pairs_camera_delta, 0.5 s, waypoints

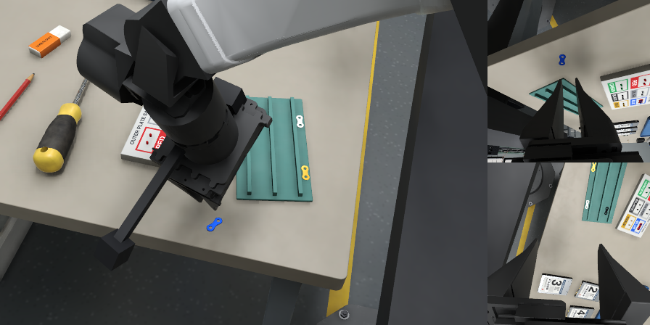R 163 -207 639, -21 74 63, -97 -11 -20, 75. L -38 39 615, 17 29 94, -86 -42 29, 16. Camera 548, 6 -63 -77

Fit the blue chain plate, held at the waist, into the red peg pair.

R: position x=+0 y=+0 z=+0 | L: position x=+4 y=+8 z=+12 rotation rx=+4.4 ry=+6.1 rz=+9.2
